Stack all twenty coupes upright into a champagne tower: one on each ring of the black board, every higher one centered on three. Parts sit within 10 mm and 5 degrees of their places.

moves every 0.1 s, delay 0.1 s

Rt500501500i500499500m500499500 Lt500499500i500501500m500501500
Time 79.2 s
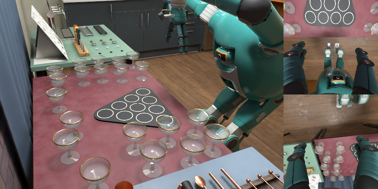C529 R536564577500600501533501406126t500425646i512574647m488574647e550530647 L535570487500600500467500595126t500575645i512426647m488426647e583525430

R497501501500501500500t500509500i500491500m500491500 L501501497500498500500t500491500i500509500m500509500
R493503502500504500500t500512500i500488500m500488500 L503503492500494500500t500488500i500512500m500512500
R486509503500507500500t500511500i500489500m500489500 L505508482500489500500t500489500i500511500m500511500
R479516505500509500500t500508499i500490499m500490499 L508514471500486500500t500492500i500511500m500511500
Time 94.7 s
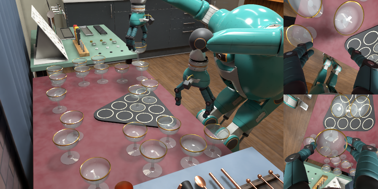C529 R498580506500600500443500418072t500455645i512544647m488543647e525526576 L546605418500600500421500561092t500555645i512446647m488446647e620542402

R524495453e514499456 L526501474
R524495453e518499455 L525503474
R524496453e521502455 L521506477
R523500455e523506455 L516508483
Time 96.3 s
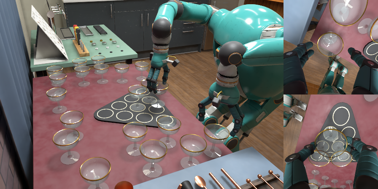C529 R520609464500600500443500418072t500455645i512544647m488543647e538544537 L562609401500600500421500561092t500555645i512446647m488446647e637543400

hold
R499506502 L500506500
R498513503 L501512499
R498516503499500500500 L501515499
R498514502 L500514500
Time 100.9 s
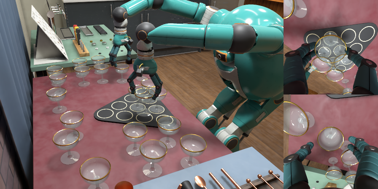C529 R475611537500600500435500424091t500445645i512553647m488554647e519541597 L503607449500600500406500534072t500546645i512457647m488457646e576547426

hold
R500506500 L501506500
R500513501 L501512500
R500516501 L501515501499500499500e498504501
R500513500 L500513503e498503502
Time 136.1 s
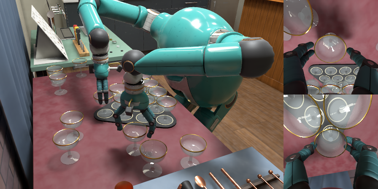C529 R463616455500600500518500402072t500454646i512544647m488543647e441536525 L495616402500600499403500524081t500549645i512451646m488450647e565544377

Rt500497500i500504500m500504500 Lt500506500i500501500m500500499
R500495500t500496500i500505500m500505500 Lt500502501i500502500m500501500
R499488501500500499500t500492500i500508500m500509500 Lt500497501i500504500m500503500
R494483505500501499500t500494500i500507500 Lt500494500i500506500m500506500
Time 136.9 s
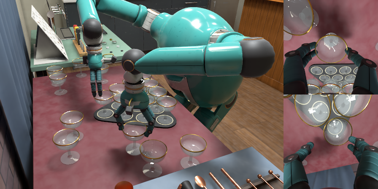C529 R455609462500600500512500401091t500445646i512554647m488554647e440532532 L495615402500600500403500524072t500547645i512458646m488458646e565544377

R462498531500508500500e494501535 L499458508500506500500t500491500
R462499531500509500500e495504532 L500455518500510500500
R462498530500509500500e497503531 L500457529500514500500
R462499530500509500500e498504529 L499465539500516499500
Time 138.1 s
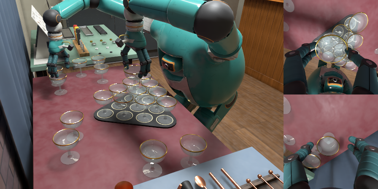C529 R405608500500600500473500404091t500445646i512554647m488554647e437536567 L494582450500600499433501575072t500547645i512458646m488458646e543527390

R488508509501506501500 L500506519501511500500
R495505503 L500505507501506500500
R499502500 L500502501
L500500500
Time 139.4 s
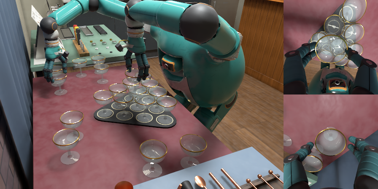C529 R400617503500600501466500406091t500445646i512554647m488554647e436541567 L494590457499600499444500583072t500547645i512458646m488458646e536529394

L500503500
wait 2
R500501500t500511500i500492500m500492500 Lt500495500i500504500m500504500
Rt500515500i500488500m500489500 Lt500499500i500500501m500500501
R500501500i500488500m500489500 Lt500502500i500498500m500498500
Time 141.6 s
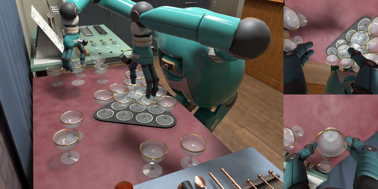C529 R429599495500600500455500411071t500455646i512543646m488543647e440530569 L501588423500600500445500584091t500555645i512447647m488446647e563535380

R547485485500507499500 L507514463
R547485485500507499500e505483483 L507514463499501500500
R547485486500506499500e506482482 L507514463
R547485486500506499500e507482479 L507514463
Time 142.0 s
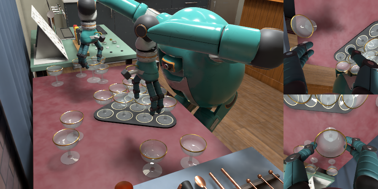C529 R449593489499600500447500416071t500455646i512543646m488543647e441524563 L504594406500600500447500585091t500555645i512447647m488446647e574539378

R546486485500506500500e505488476 L507515464
R547486485500506500500e504491473 L507516464500501500500
R547488486500507499500e504494470 L506517465
R545491486500507499500e504495469 L505517470
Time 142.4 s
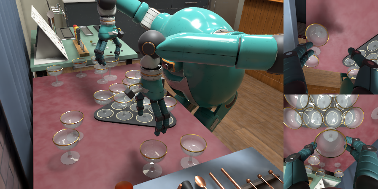C529 R470587483499600500439500421071t500455646i512543646m488543647e444518553 L507601390500600500447500585091t500555645i512447647m488446647e582542377

R541495487500506499500 L505517477
R529501491500505500500 L503513485
R516505495500504500500 L501509493500501500500
R506504498 L500504498
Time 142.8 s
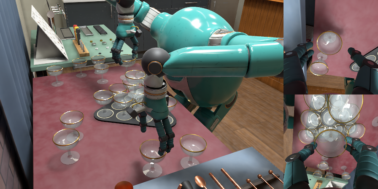C529 R487585478499600500432500427071t500455646i512543646m488543647e447515541 L509608380500600500448500585091t500555645i512447647m488446647e585544377

hold
R500500500 L500500500
hold
hold
hold
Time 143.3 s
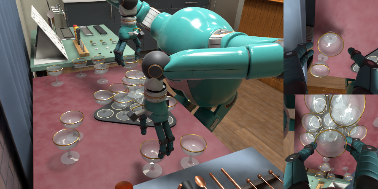C529 R488586477500600500431500428071t500455646i512543646m488543647e447515539 L509609379500600500448500586091t500555645i512447647m488446647e585544377

R499506499 L500506500
R499512497 L500513500
R499515496 L500516500
R500514497499500499500 L500514500
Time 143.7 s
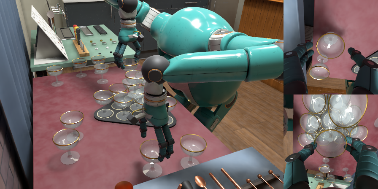C529 R488590476500600500431500428071t500455646i512543646m488543647e446517537 L509613379501600500448500586091t500555645i512447647m488446647e584546376

R500510498 L500510501
R500506500 L500506501
hold
hold
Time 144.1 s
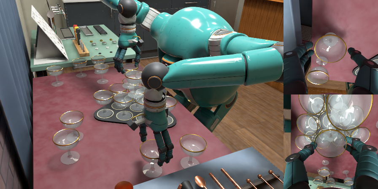C529 R488593476501600499431500428071t500455646i512543646m488543647e445519537 L509617379501600500448500586091t500555645i512447647m488446647e584546376

R500500500
hold
Rt500506500i500495500m500495500 Lt500494500i500504500m500504500
Rt500502500i500498500m500498500 Lt500486500i500512500m500512500
Rt500499500i500501500m500501500 L500501500m500512500
Rt500498500i500502500m500502500 Lt500492500i500511500m500511500
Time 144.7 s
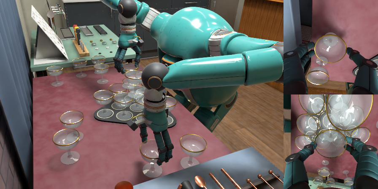C529 R488593476501600499431500428073t500454646i512544646m488544647e445519537 L509617379500600500448500586073t500545646i512455647m488455647e584547376

Rt500497500i500503500m500503500 Lt500507500i500501500m500501500
R500496500t500496500i500504500m500504500 Lt500503500i500502500m500502500
R500491500t500492500i500509500m500509500 Lt500497500i500503500m500504500
R499483501500499500500t500494500 Lt500491500i500509500m500509500
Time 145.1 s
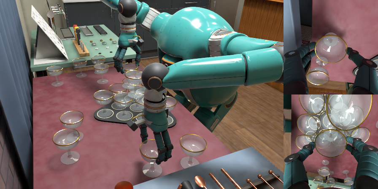C529 R488592476501600499431500428080t500450646i512547647m488547647e446519537 L509617379500600500448500586075t500549646i512456647m488456647e584547376

R495479503 L500499500
R485484509500497500500e500496519 L500494500t500491499i500509499m500509499
R474493514500496500500 L500486501
R467500518500494500500 L503474508
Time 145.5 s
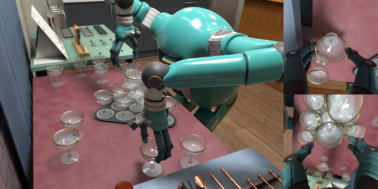C529 R484585478501600499433500426091t500446646i512554647m488554647e446517542 L509615379500600500448500586071t500547646i512459647m488459647e584546376

R464504519500492501500 L507466516i500507499
R464507520500491501500 L513466526e512486505
R464508519501491500500 L516469535
R464509519501491500500 L518472540
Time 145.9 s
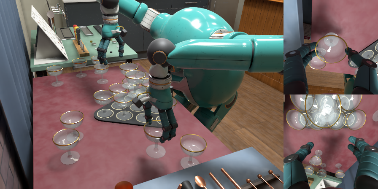C529 R468587486500600499442500418091t500445646i512554647m488554647e442522556 L513602388500600500448500586071t500547645i512459647m488459647e588542378

R464509519500491501500e498511527 L517474541
R465509519500491501500e500509528 L516474541
R465508519500491500500 L514474542
R464509519500491500500 L511474543
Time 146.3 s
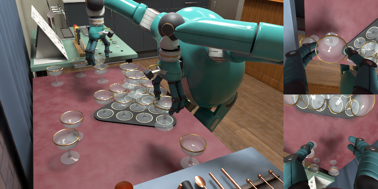C529 R453591494500600500454500411091t500445646i512554647m488554647e440528568 L520590406500600499448501586071t500547645i512459647m488459647e591538379

R464509519500490501500 L508474544
R464509519500490501500 L505474544
R465508519500491500500 L502474544
R464509519500491500500 L498473545
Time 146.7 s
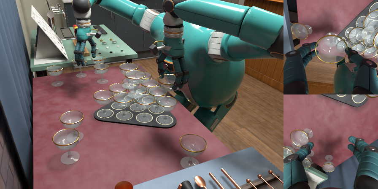C529 R437595502501600500467500406091t500445646i512554647m488554647e441533577 L524579425500600499448501586071t500547645i512459647m488459647e585534380

R464509519500491501500 L495473544e462476511
R465509519500491501500 L492474543e461473516
R465508519500491501500 L489475543e460474519
R464509519500491501500 L486477544e458475523
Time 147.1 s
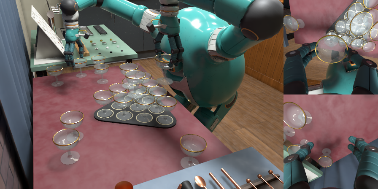C529 R421598510500600500480500402091t500445646i512554647m488554647e441537583 L521567444500600499448501586071t500547645i512459647m488459647e569524384

R464509519500491501500 L483480544e459476527
R465510518500491500500 L481490544e459480529
R465510518500490500500 L481503543500500500500e459488528
R465511518500490501500 L483521535e457504521
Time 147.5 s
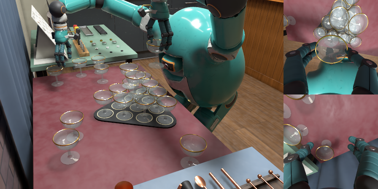C529 R406603518501600500494500400091t500445646i512554647m488554647e441540585 L514561463501600499448501586071t500547645i512459647m488459647e551514395

R466512518500491501500 L486536526e462514513
R470513515500492501500 L491543516
R476514512500493501500 L496542508
R485512508500494501500 L499532503
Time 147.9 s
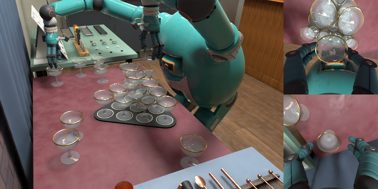C529 R392608525500600500507500400091t500445646i512554647m488554647e440543583 L509577474501600499448501586071t500547645i512459647m488459647e534517402

R493509504501495501500 L500520501
R497505501 L500509500
R499502500500499500500
R500500500
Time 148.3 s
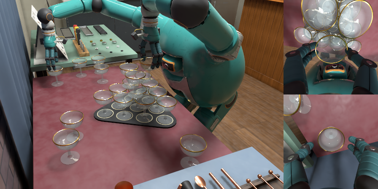C529 R388611527500600500513500401091t500445646i512554647m488554647e439544582 L508585474500600500448500586071t500547645i512459647m488459647e531521402

hold
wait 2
R500505500 L501506499
R500511500 L501512498
R500514499e499501498 L499514497
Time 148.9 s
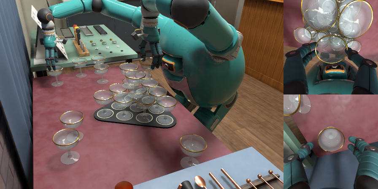C529 R388612527500600500513500401091t500445646i512554647m488554647e439545582 L508585474500600500448500586071t500547645i512459647m488459647e531522402

R499512499 L498513498
R499508500 L499510499
R500505500 L500506500
hold
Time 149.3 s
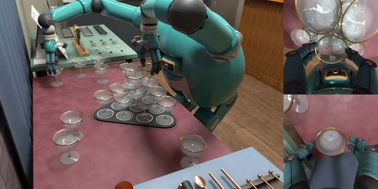C529 R388617527500600500513500401091t500445646i512554647m488554647e439546582 L508591473500600500448500586071t500547645i512459647m488459647e529525401

R500501500 L500501500
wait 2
Rt500505500i500496500m500496500 Lt500493500i500505500m500506500
R500501500t500513500i500488500m500488500 Lt500498500i500502500m500502500
Ri500488500m500488500 Lt500501500i500499500m500499500
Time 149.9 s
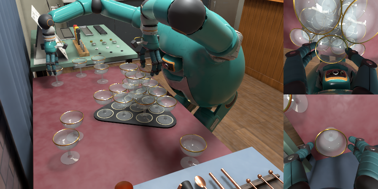C529 R388618527500600500513500401090t500446646i512553647m488553647e439546582 L508592473500600500448500586071t500547645i512459647m488459646e529525401

Ri500489500m500488500 L500499500t500502500i500498500m500498500
Rt500493500i500499500m500499500 L500496500t500503500i500497500m500497500
Rt500497500i500498500m500498500 L500490500t500504500i500496500m500496500
Rt500503500i500497500m500497500 L501483498t500509500i500489500m500489500e509490499
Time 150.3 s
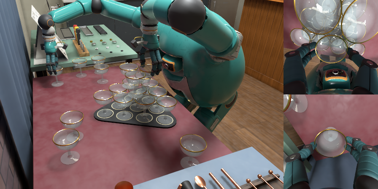C529 R388618527500600500513500401074t500453646i512544647m488544647e438546582 L508591473500600500448500586076t500550645i512457647m488457647e529525401

R500499500t500507500i500494500m500494500 L502479494500499500500t500506500e514489495
R501493500 L507483482500498500500t500502500e522495486
R502486498t500508499i500491499m500491499 L511491470500498500500e531502477
R511480491t500509499i500491499 L514499463500497500500
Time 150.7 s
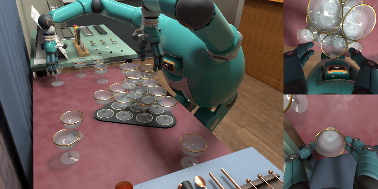C529 R388617527500600500513500401073t500453646i512543647m488542647e439546582 L509583470500600500447500585092t500556645i512447647m488447647e535522398

R521477483m500491499 L515503462500496500500
R530479476 L515504461500495500500
R536482471e501489495 L515505461500496500500
R539484468500499500500 L515506461500496499500
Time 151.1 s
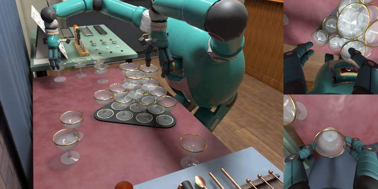C529 R396608520500600500513500401071t500453645i512542646m488541646e440543582 L515584453500600500442499582092t500556645i512446647m488446647e553526387

R540485467 L515506461499496499500
R540485468500499499500 L514506461499495500500e548510490
R540485468500499499500 L514506462499495500500
R540485467 L515506462500496500500
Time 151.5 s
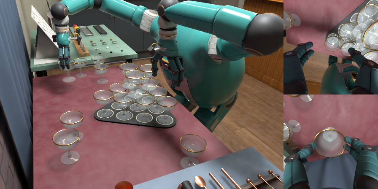C529 R414602507499600500514500401071t500453645i512542646m488541646e439539578 L522586436500600500437500578092t500556645i512446647m488446647e573532380

R540486467e497489476 L515507461500496500500
R539485468500499500500e498487474 L514507461499496500500
R539485468e499487472 L514506461499496500500
R539486468500499499500e500487469 L514507461500495500500
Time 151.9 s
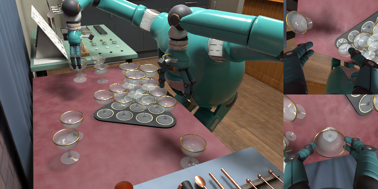C529 R431595493499600500515500401071t500453645i512541646m488541646e438534568 L528589419500600500432500574092t500556645i512446647m488446647e593537380

R540486468500499499500 L514509462500495500500
R540485468 L513511463499496500500
R540485468500499500500 L513514464499496500500
R540486467 L513519465499496500500
